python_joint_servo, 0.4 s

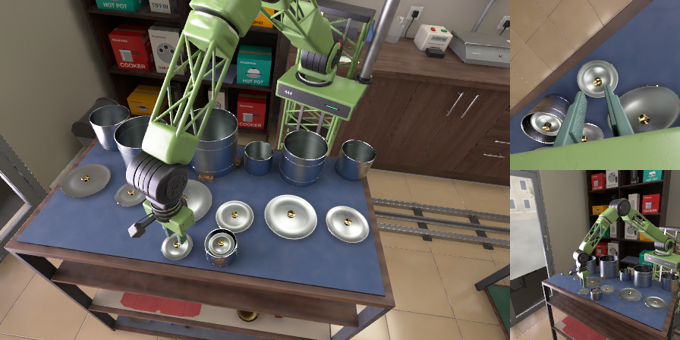R joints 1 53 85 0 42 -1, 984 -13 961, 0 0 -100, 0 -100 0, 31. Torso joints 755. Base. Camera 1209 311 1610, -62 -31 -72, -50 86 6
arm.servo_j([0.015, 0.927, 1.475, 0.004, 0.742, -0.017])
arm.gripper.move(0.031)
torso.move(0.755)
base.move(0.000, 0.000, 0.000)

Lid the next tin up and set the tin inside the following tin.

arm.servo_j([0.021, 0.940, 1.471, 0.000, 0.730, -0.021])
